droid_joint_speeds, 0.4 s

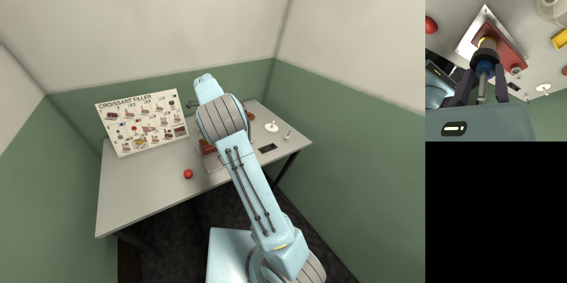R joints -45 42 -34 72 -2 86 79, 599 268 193, 1 -1 -100, 100 -5 1, 39. Torso joints 437. Base. Head 5 45. Camera 21 191 646, 70 6 -71, 8 -100 0

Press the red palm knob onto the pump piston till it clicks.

[0.00, -0.01, 0.00, -0.04, -0.04, 0.07, -0.01, 0.45, 0.000, 0.000, 0.000, 0.000, 0.00, 0.00]
